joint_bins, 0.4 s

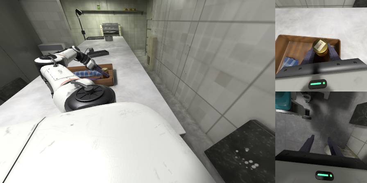R joints 112 70 -91 131 108 -100 -28, 320 -275 130, 0 0 -100, 100 0 0, 61. L joints 87 125 -95 42 136 -77 -80, 64 835 80, 64 11 -76, 17 -99 0, 52. Torso joints 401. Base. Head 72 38. Camera 97 82 443, 24 75 -62, 95 -31 0

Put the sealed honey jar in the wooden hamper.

127 128 127 129 126 129 128 121 144 125 106 123 132 136 118 85 130 128 128 128 128 128
